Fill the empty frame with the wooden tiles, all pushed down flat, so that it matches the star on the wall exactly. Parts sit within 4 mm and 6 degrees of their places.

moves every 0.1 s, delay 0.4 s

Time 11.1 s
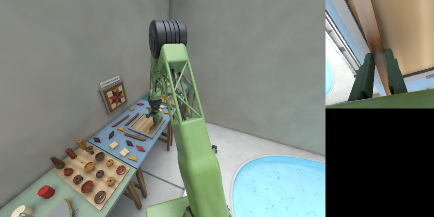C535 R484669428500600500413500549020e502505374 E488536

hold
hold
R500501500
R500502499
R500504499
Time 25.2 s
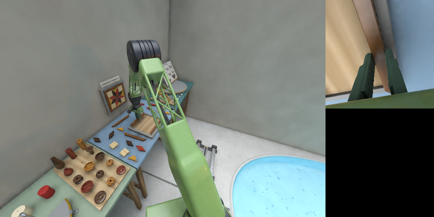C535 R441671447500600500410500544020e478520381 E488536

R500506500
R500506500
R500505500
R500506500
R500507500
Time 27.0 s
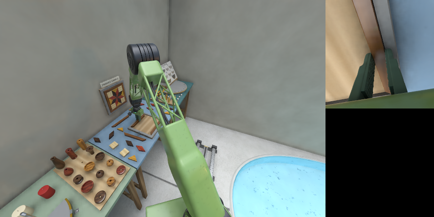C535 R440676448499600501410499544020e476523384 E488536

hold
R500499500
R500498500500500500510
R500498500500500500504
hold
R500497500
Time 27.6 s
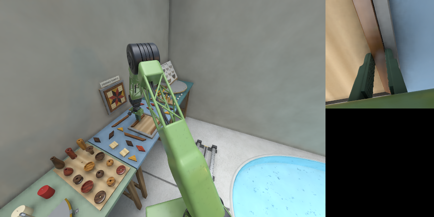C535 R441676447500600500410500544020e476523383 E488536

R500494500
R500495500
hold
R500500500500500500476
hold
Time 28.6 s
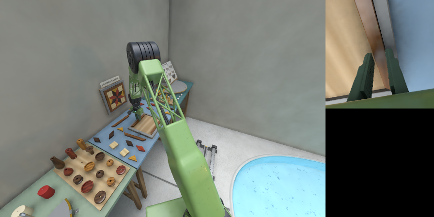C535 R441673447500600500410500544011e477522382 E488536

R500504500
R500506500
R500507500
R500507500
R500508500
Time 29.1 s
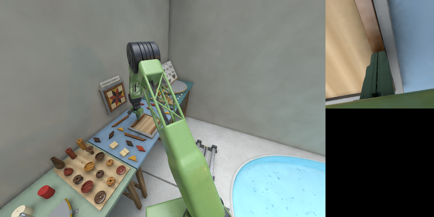C535 R441674447500600500410500544000e477522382 E488536

R500511500
R500515500
R500517500
R500518500
hold
hold
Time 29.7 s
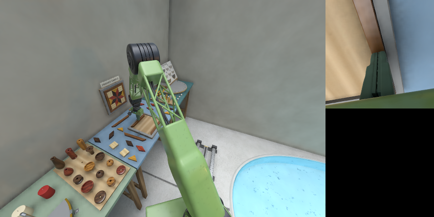C535 R440675448500600500410500544000e476523383 E488536

R500512500
R500506500
R500498503500501500500
R500490507500503500500
R499484515500506500500
R497484523500509500540
R496489533500511500540
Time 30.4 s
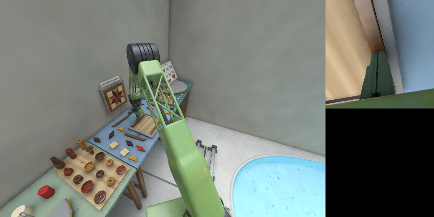C535 R441675448500600500410500544000e477523383 E488536

R496492540500512500540
R496497545500512500532
R495501549500512500500
R495501551500512500500
R495501551500513500500
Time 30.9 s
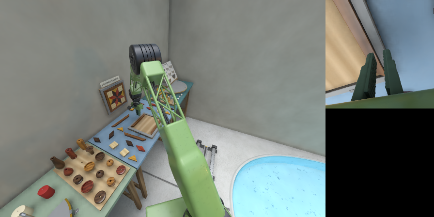C535 R439668462500600500419500559028e478526387 E488536

R495501550501513500500
R495501550501512500500
R495502550501512501500
R495505550501512501500
R496509546501512500500
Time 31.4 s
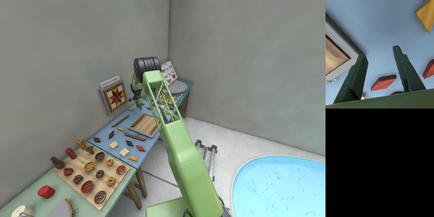C535 R436668489500600499435501576047e478543400 E488536

R496511541500512500500
R497511532500511500500
R498511523501509500500
R498507514501506500500
R498505507501503500500
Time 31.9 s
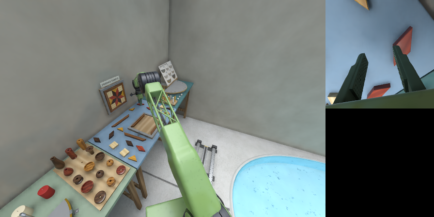C535 R434670514500600499454501589047e477568415 E488536

R499503503
hold
hold
hold
R500504500
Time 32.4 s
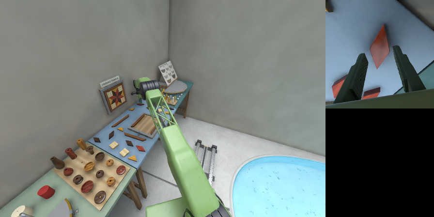C535 R433674522500600500463500593047e476579419 E488536

R500509501
R500510501
R500507500500500500479
hold
R500502500
hold
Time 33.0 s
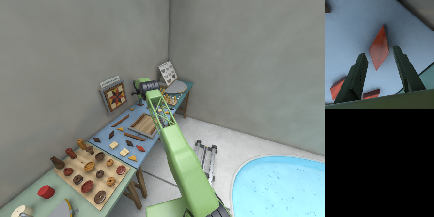C535 R433677522500600500463500593047e476581420 E488536

hold
R500501500
hold
hold
R500495500
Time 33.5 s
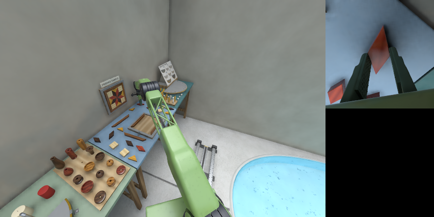C535 R433678522500600500463500593034e476581420 E488536

R500489500
R502482497500499500500
R504481493500497500500
R507480486500494500500
R510483480499492500500
R514487471499491500500
R518491464500490500500
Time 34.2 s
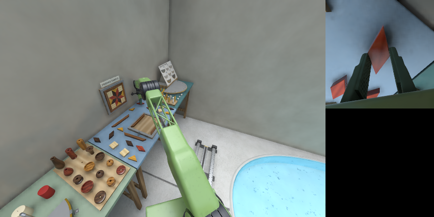C535 R434673521500600500462500593034e477576418 E488536

R520494458500489500500
R522498456500489500500
R522500455499489500500
R522499455499489500500
R522499455499489500500
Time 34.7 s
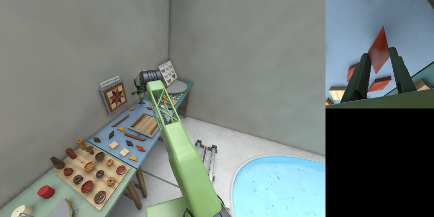C535 R441666506500600501448499585034e482551408 E488536

R523499455500489499500
R523499455500489499500
R522500455499489500500
R522501455499489500500
R522502456499490500500
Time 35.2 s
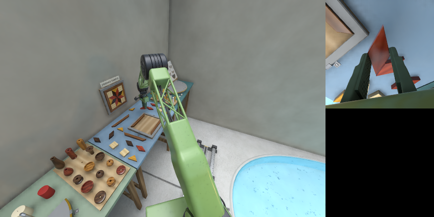C535 R453665482499600500431499572034e489530395 E488536

R521504459499489500500
R519506463500489500500
R514507471500491499500
R510506480499492499500
R506505488499495500500
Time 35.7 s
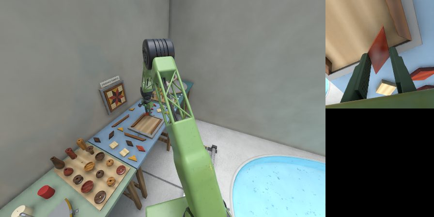C535 R465666457499600500418499557034e495516384 E488536

R503503493500498500500
R501501497500499500500
hold
hold
hold
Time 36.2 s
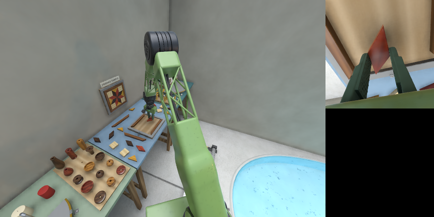C535 R471669445500600500411500545034e496513381 E488536

hold
R500502500
R500503500
R500505500
R500505500
R500506501
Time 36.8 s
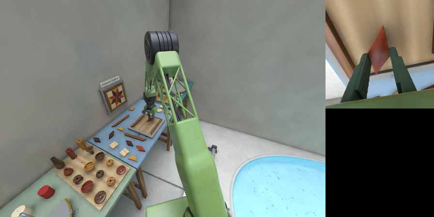C535 R471669445500600500410500544034e496513382 E488536

R500506501
R499506500
R499505500
R500505500
R501505500
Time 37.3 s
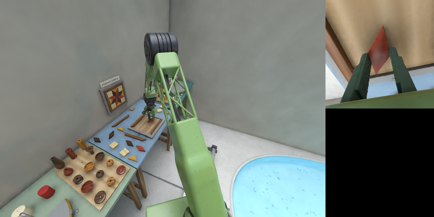C535 R472672445500600500410500544034e496515383 E488536

R500503500
R500502500
hold
hold
R500500500
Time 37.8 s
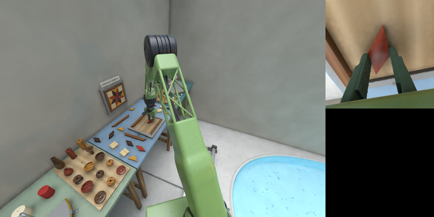C535 R471675445500600500410500544034e495516384 E488536

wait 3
R500500500500500500510
R500500500500500500504
hold
hold
R500499500
R500497500
R501494501500501500500
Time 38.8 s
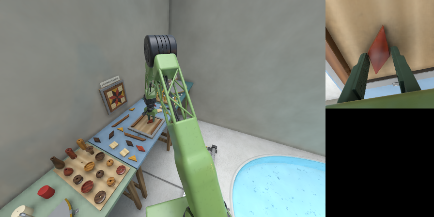C535 R471675445500600500410500544038e495516384 E488536

R503490503500503500500
R507489508500506500500
R512489515500510500500
R519491522500514500509
R526493529500517500500
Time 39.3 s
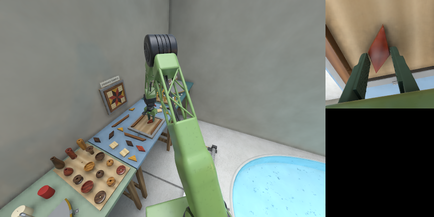C535 R472673445500600500411500545038e496515383 E488536

R531496534500519500500
R534499539500520500500
R536500541500519500500
R537501542500519500500
R537501542500519500500
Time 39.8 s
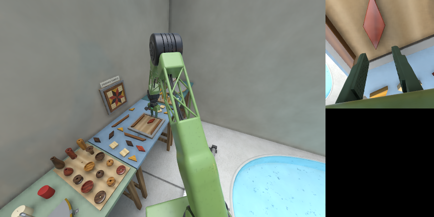C535 R481668457500600500424500565047e505516388 E488536

R537503542500519499500
R536506541501519499500
R532509537501519500500
R528510532501518500500
R521511525500516500500
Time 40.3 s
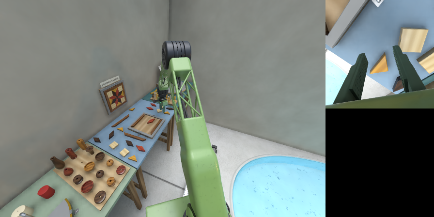C535 R501668479499600499453500588047e518525399 E488536

R514508517500513500500
R508507510500508500500
R505504505
R502501502501501499500
R500500500
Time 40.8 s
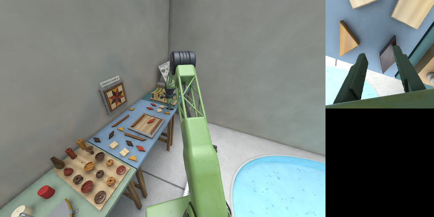C535 R516673496499600499484501599047e526536409 E488536

R499500499500500500500
hold
R500500500
R500501500
R500506501
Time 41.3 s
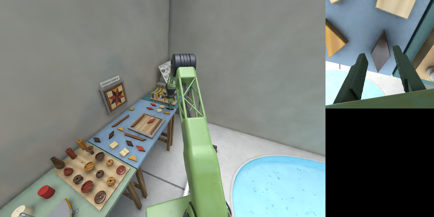C535 R518674498500600500489500599047e526537410 E488536

R500510501500499500500
R500509501
R500505500500500500479
R500502500
R500501500
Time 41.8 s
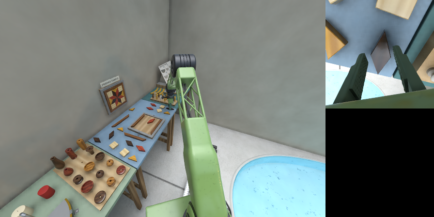C535 R518677498500600500489500599047e526539411 E488536

hold
hold
hold
hold
R500494500
